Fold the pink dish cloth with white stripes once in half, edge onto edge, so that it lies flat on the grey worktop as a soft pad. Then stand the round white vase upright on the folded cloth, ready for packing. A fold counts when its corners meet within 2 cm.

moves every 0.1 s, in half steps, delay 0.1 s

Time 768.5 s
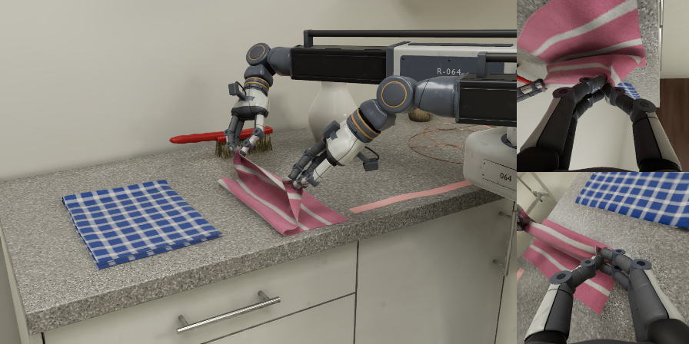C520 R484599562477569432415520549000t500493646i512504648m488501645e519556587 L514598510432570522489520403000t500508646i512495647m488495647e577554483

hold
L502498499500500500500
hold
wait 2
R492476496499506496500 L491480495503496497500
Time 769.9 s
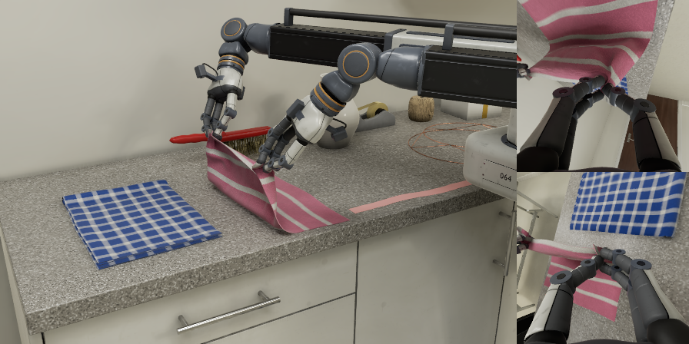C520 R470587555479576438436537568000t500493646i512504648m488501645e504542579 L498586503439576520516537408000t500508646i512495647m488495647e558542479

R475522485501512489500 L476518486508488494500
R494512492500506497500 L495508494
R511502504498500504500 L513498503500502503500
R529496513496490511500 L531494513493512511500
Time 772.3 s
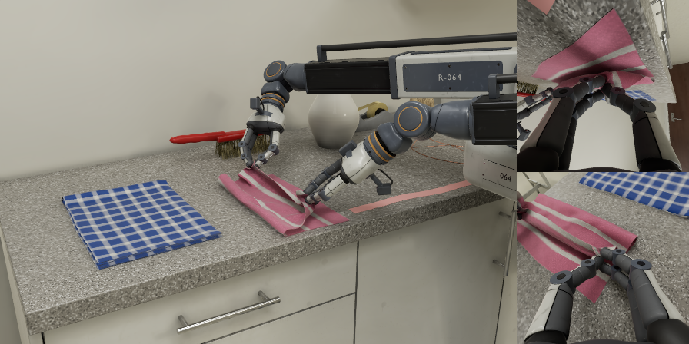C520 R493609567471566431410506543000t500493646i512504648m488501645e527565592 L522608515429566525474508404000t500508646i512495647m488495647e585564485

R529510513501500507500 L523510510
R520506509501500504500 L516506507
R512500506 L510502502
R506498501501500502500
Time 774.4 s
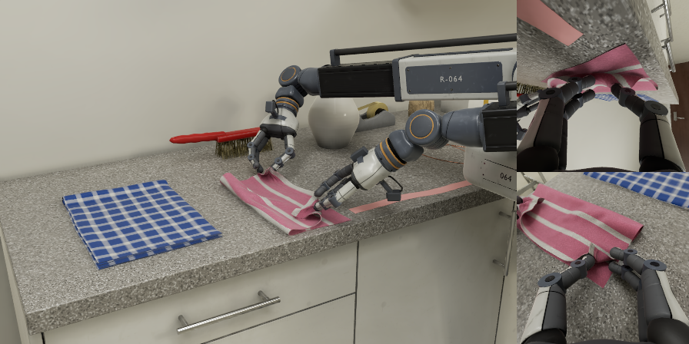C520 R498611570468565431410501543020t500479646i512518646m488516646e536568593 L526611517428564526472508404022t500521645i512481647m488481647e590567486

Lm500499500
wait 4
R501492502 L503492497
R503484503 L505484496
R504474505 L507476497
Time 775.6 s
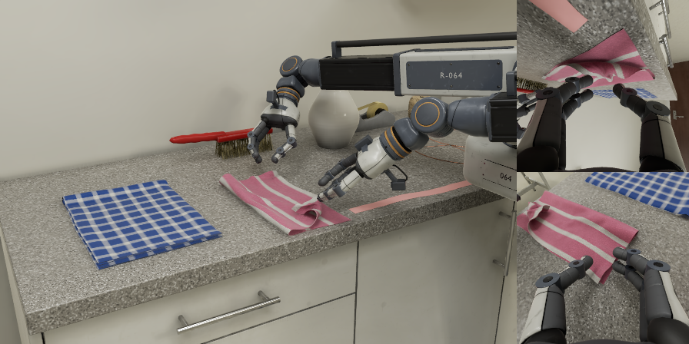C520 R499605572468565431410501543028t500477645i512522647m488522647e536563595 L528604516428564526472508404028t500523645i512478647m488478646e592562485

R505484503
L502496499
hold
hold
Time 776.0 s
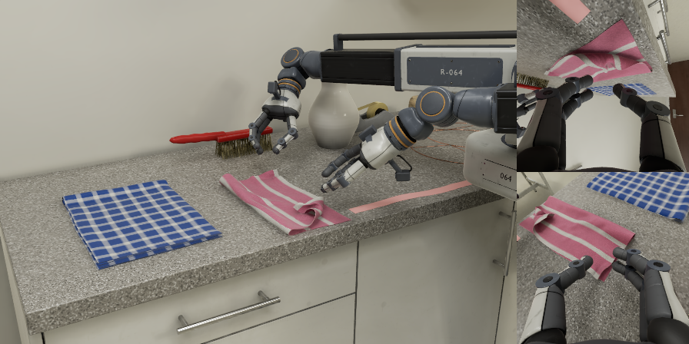C520 R500601573468565431410501543028t500477645i512522647m488522647e537559596 L529601516428564526472508404028t500523645i512478647m488478646e593559484

hold
hold
L490498503495502491500t500495500i500505500m500505500
L479498509492506481500
L466498515487508472500t500495500i500505500
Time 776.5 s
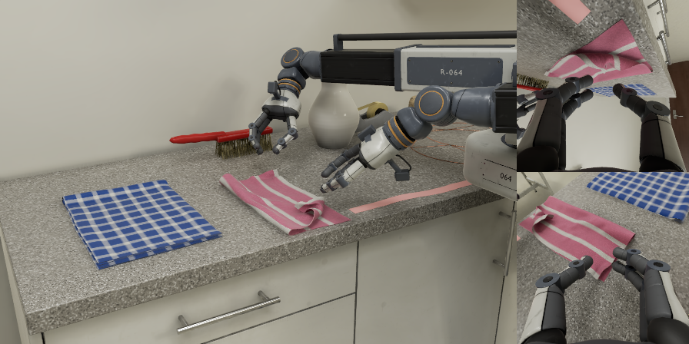C520 R500601573468565431410501543028t500477645i512522647m488522647e537559596 L528601516430566526472507404027t500522645i512479647m488479646e591558485

L457500517484510464500t500495500i500505500m500505500
L452502521483512460500t500495500i500505500m500505500
L451502522483512460500t500495500i500505500m500505500
L451504522483510463500t500495500i500505500m500505500
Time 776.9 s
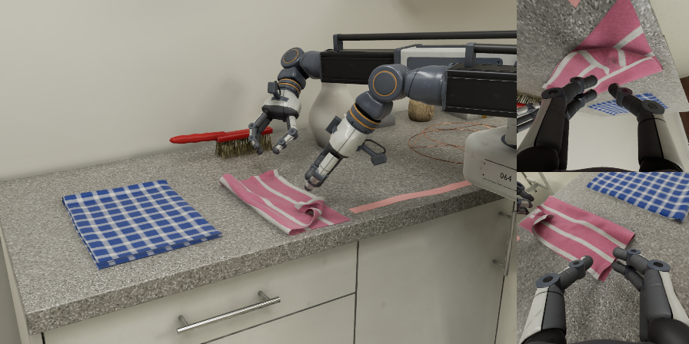C520 R500601573468565431410501543028t500477645i512522647m488522647e537559596 L520602520451584522466504406014t500516645i512485647m488485647e571550492

L451512522484510464500t500495500i500505500m500505500
R502496499 L454526519486508470500t500495500i500506500m500505500
L464536516491506479500t500495500i500506500m500505500
L481534508497504490500t500495500i500506500m500505500
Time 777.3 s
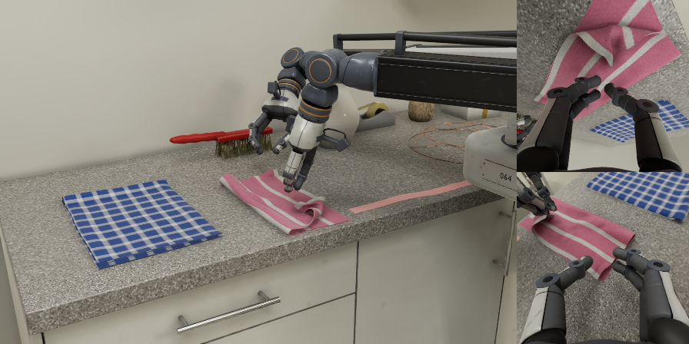C520 R500601573468565431410501543028t500477645i512522647m488522647e537559596 L511604524474595515460503408004t500511645i512490647m488490647e546547503

L496526501499502496500t500498499i500502499m500502499
L503518497t500495498i500504498m500504498
L506512498t500492496i500506497m500506497
L513506494499500498500t500493497
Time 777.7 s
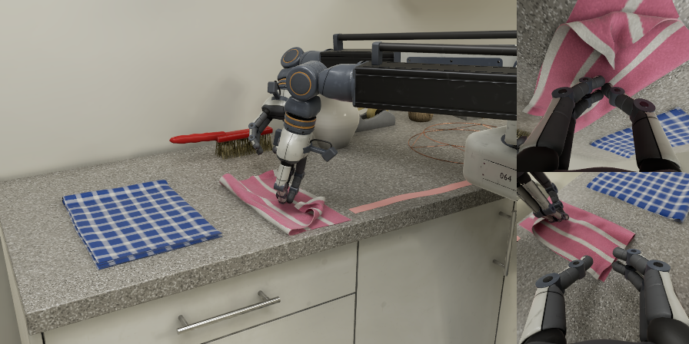C520 R500601573468565431410501543028t500477645i512522647m488522647e537559596 L507612526482598512458503409000t500506645i512495646m488494646e540552505

L521500491497500497500t500497499i500503499m500503500
L527496489496500495500t500499500i500502500m500501500
L531496485495500494500
L533496484497500493500
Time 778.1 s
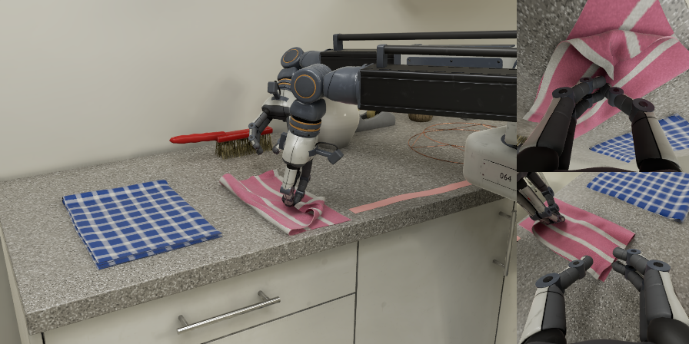C520 R500601573468565431410501543028t500477645i512522647m488522647e537559596 L511613524484598510458502409000t500505645i512496646m488496646e543553504

L533496484497498493500t500497498m500502499
L531498485497498493500t500493497i500505497m500505498
L534498485497500493500
L534496485495502494500
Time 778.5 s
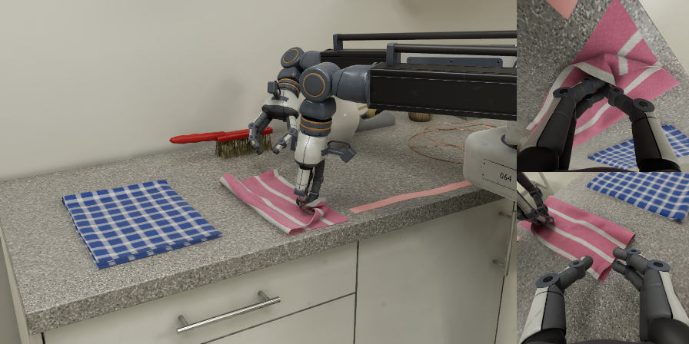C520 R500601573468565431410501543028t500477645i512522647m488522647e537559596 L518613521489599507459502409000t500505645i512496646m488496646e546552503

L534496485495500494500
L531496485497500493500i500505498
L531496485497500493500
L531494485495500494500
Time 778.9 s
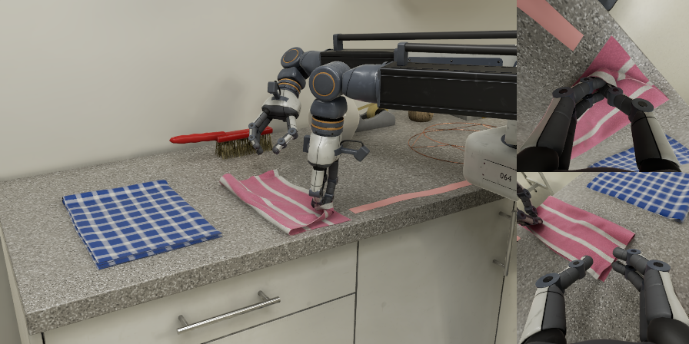C520 R500601573468565431410501543028t500477645i512522647m488522647e537559596 L525613518494600504459501409000t500504645i512496646m488496646e550552501

L534494485495500494500
L534494485498500494500
L534490485498500494500
L533476486
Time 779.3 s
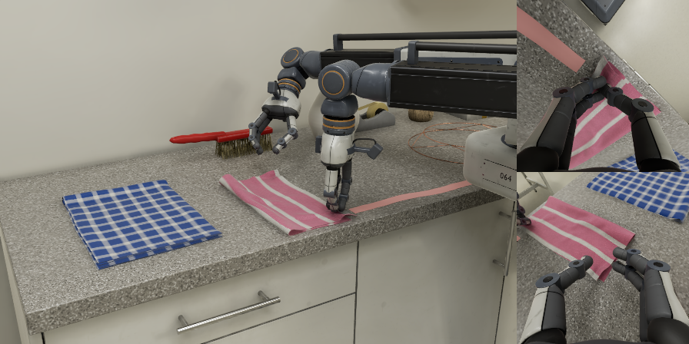C520 R500601573468565431410501543028t500477645i512522647m488522647e537559596 L532612515499600501459500409000t500504645i512496646m488496646e555551500

L528462487
L524462488
L518468491
L509480495t500497499i500503499m500502499
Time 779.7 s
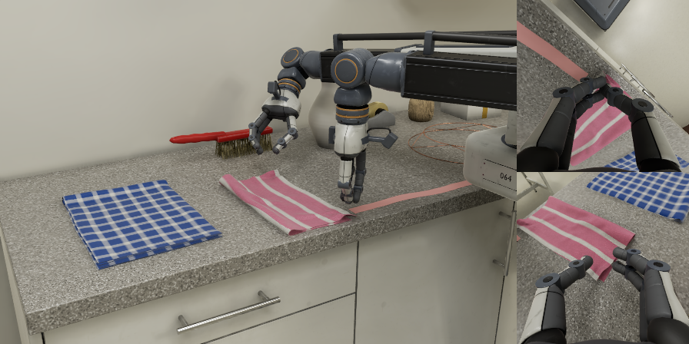C520 R500601573468565431410501543028t500477645i512522647m488522647e537559596 L538606512500600500459500409000t500504645i512496646m488496646e560546497

Lt500499500i500501500m500501500
L502498499
hold
hold
hold
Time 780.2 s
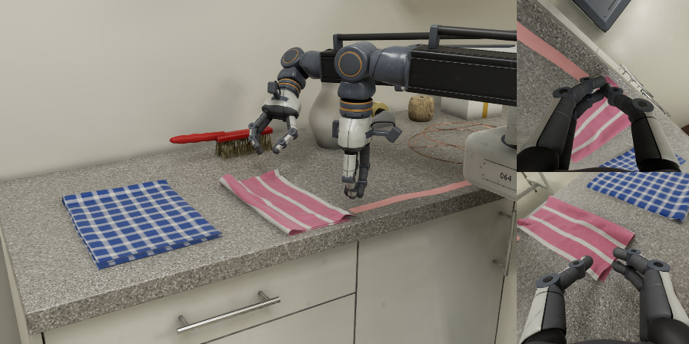C520 R500601573468565431410501543028t500477645i512522647m488522647e537559596 L540604512500600500459500409000t500505645i512496647m488495646e561544497

hold
hold
L502500499
hold
L502498499
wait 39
R503498495508508494500t500498500i500501500m500502500
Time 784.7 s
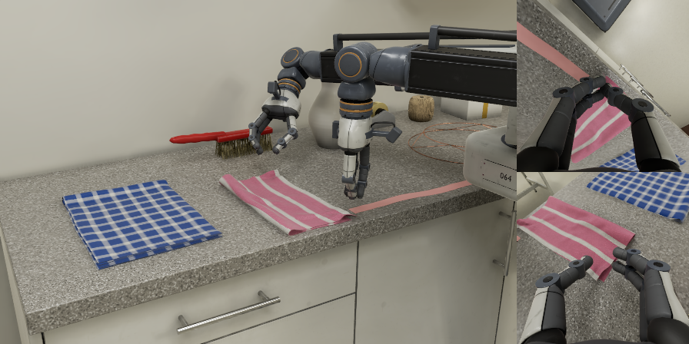C520 R500601573468565431410501543028t500477645i512522647m488522647e537559596 L540604512500600500459500409000t500505645i512496647m488495646e561544497

R507500489516514487500
R510502484525520477500
R512504480533526471500i500501500
R512504477534530469500
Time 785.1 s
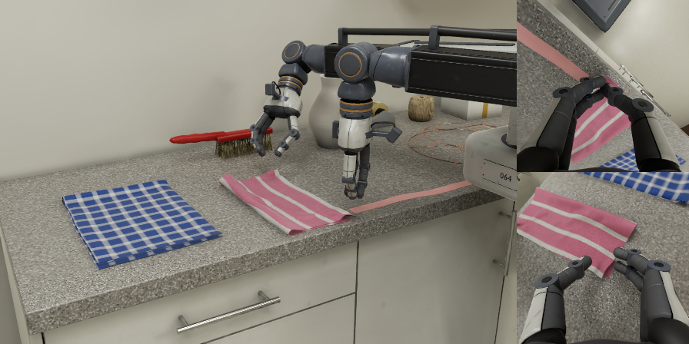C520 R501602571469578445416505554031t500475645i512523647m488523647e538555589 L540604512500600500459500409000t500505645i512496647m488495646e561544497

R512504477536530468500
R511504478537530470500
R511506478537530470500
R512506480536530468500
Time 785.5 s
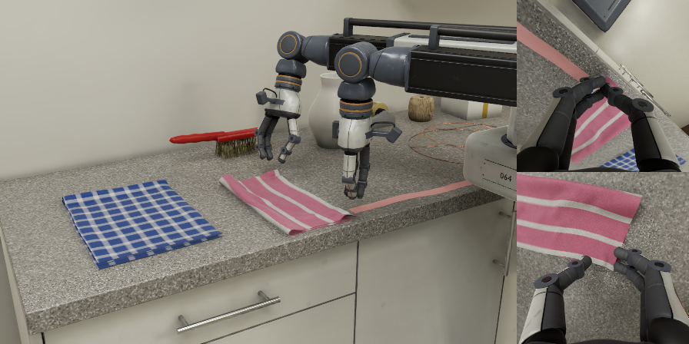C520 R504604567480595475433505574031t500475645i512524647m488523647e537547570 L540604512500600500459500409000t500505645i512496647m488495646e561544497

R512508480534528469500
R509522482528522477500
R506536488519514485500
R503536495
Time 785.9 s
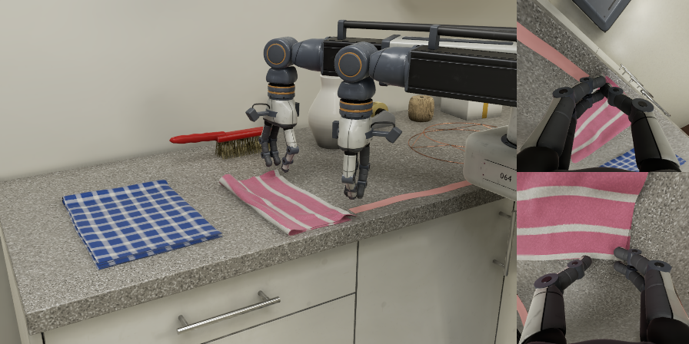C520 R506609564497600500448499586031t500475645i512524647m488523647e531547554 L540604512500600500459500409000t500505645i512496647m488495646e561544497

R503526497502502499500
R504514499500502500500
R503508497
hold
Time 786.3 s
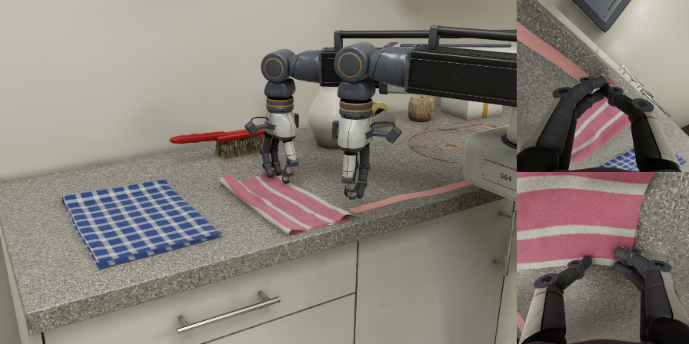C520 R506614564499600502450498587031t500475645i512524647m488523647e530552551 L540604512500600500459500409000t500505645i512496647m488495646e561544497

hold
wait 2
R502500499
R502504499
R502504499
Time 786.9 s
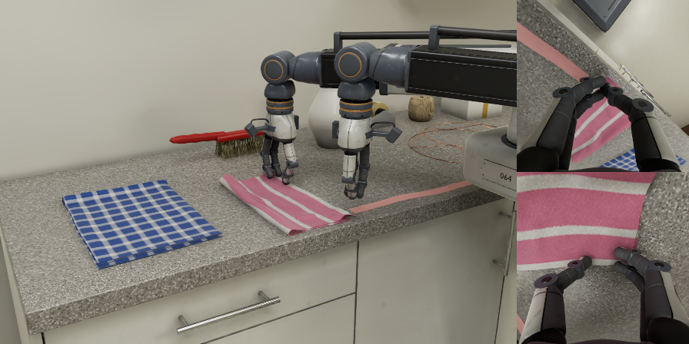C520 R506615564499600501450498587031t500475645i512524647m488523647e529553551 L540604512500600500459500409000t500505645i512496647m488495646e561544497

R502506499
hold
hold
Rt500500501
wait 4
Rt500498501i500501500m500501500
R498504501t500496501i500503500m500503500
R498506504t500497501i500501500m500502500
R498506504t500493500i500504500m500506500
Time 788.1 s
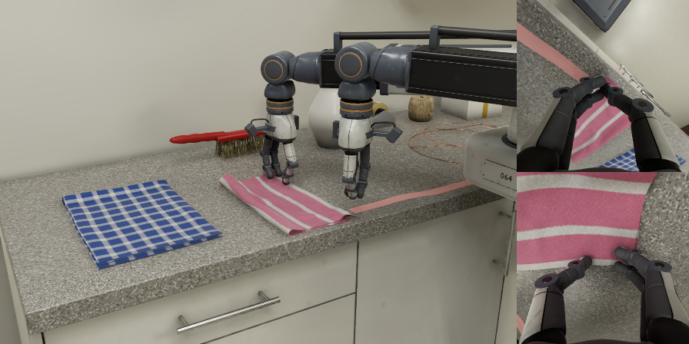C520 R506615564499600501450499587032t500475645i512524647m488524646e529553552 L540604512500600500459500409000t500505645i512496647m488495646e561544497

R498504504t500496500i500501500m500503500
R498504504t500491500i500507500m500506500
R498504504t500494501i500504500m500504501
R498506504500500500500t500489501i500511500m500508501
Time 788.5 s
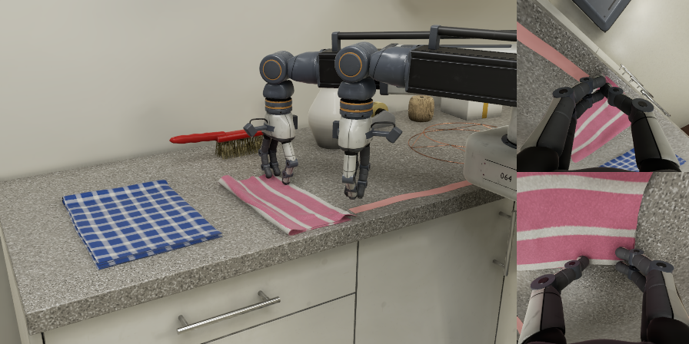C520 R505615565499600501450499587037t500471645i512526646m488526646e528553553 L540604512500600500459500409000t500505645i512496647m488495646e561544497

R498506504t500493501i500507501m500505501
R498504504t500488500i500513500m500512500
R498504504t500488500i500512500m500513500
Rt500488500i500512500m500513500
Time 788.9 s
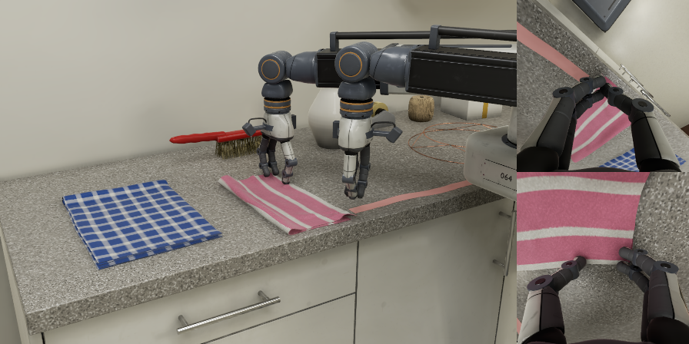C520 R505615566499600501450499587047t500466645i512531646m488529646e528553554 L540604512500600500459500409000t500505645i512496647m488495646e561544497

R500504500t500490501i500511501m500511501
R502504499i500509501m500507501
Rt500502501i500500501m500499501
Rt500508500i500494501m500493500
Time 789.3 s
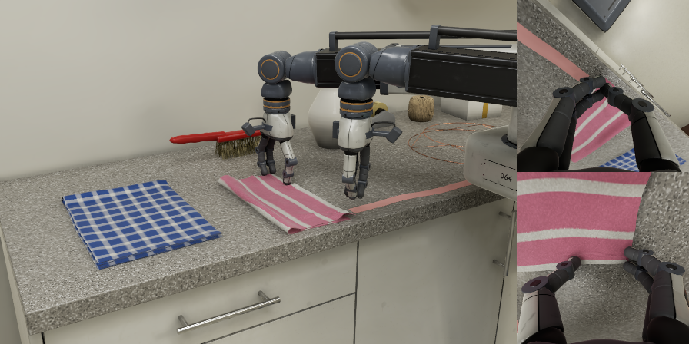C520 R504615566499600501450499587063t500459645i512538646m488539646e527553554 L540604512500600500459500409000t500505645i512496647m488495646e561544497

R502496499t500511499i500493500m500490499
R502480499i500493500
R502460499t500507499i500494499m500494499
R502446499499500498500t500496501i500503501m500503501
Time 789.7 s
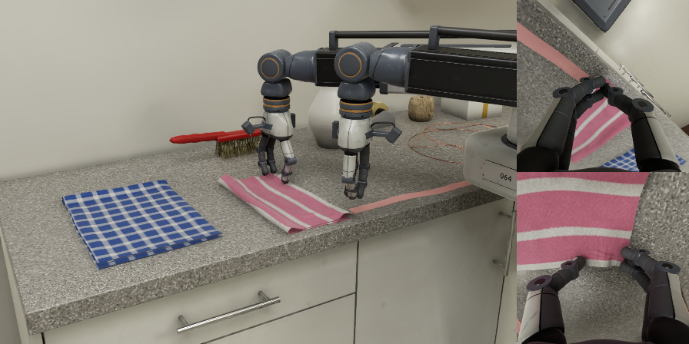C520 R504614567499600501450499587047t500468645i512532646m488532646e528552554 L540604512500600500459500409000t500505645i512496647m488495646e561544497

R500444497t500494501i500505501
R500462497
hold
hold
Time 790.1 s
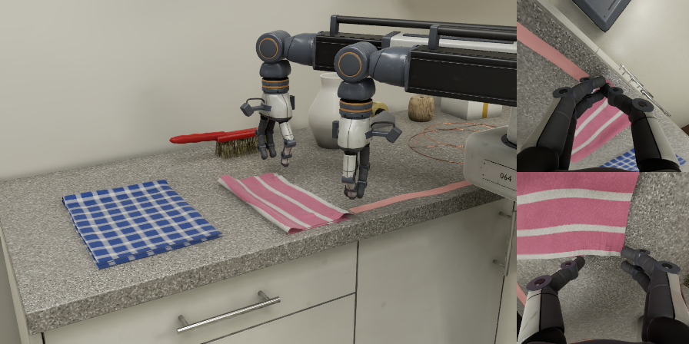C520 R504604566500600500450500587053t500464645i512535647m488535647e527544554 L540604512500600500459500409000t500505645i512496647m488495646e561544497

hold
hold
hold
R502496499
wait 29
R510480512t500493500i500506500m500507500 L506482495t500500499i500500499m500499500
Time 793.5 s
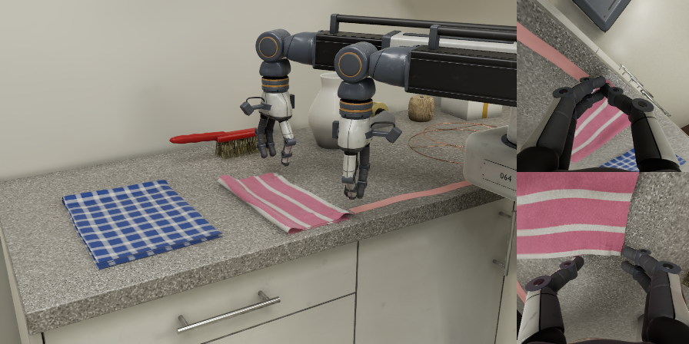C520 R504603566500600500450500587055t500464645i512536647m488535647e527544555 L540604512500600500459500409000t500505645i512496647m488495646e561544497

R520460528t500485500i500515500m500515500 L508464488t500512501i500489501m500489501
R531440544t500484500i500516500m500516500 L509450467500494500500t500521501i500476501m500475501
R538426559t500489500 L506444444500490500500t500531501i500472501m500470501
R542418564 L501450425500486500500t500525500m500477500
